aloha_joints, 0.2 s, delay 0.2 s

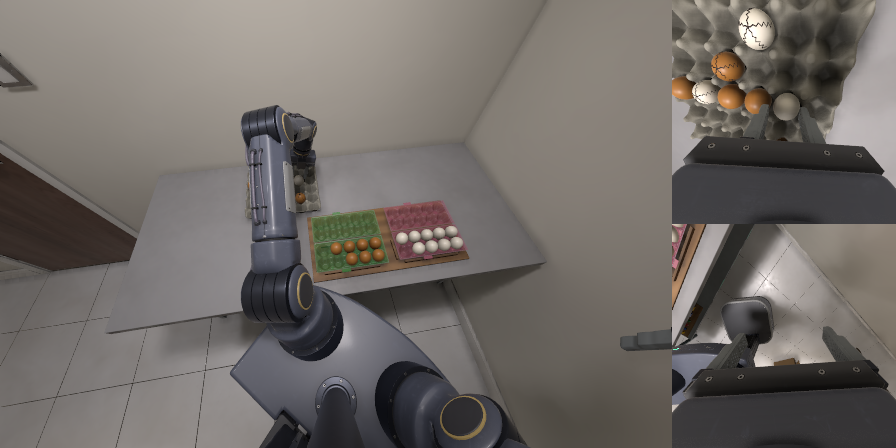R joints 19 -5 0 100 -19 79 -17, 326 -396 1156, 0 0 -100, 0 -100 0, 110. L joints 31 53 -5 59 -29 62 25, 492 558 871, -16 16 -97, 68 -70 -23, 43. Torso joints 568. Base. Head 35 58. Camera 29 40 1567, 43 30 -85, 57 -82 0
[0.548, 0.931, -0.085, 1.036, -0.514, 1.073, 0.436, 0.39, 0.337, -0.090, -0.005, 1.739, -0.334, 1.382, -0.298, 1.00, 0.568, 0.000, 0.000, 0.000, 0.611, 1.013]

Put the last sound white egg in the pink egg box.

[0.552, 0.954, -0.089, 1.035, -0.516, 1.050, 0.442, 0.39, 0.337, -0.091, -0.006, 1.740, -0.334, 1.382, -0.298, 1.00, 0.568, 0.000, 0.000, 0.000, 0.610, 1.013]
